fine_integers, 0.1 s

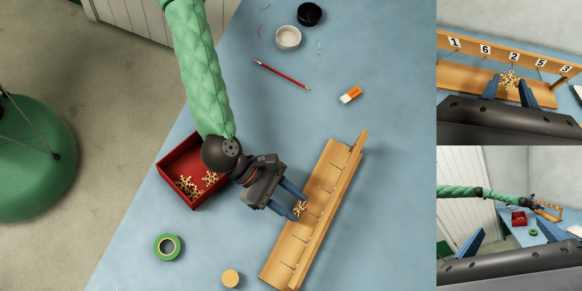R 720 -242 279, 17 98 -7, 98 -16 11, 110. L 1109 259 91, 90 8 -43, 9 -100 0, 41. Camera 1109 -35 1042, -22 31 -93, 82 57 0
72010,-24160,27884,-13429,-12616,-13691,11000,110864,25856,9094,-26125,-1197,-16576,4083

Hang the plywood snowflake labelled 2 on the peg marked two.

71997,-24163,27891,-13438,-12622,-13688,11000,111279,25876,9041,-26121,-1191,-16577,3717
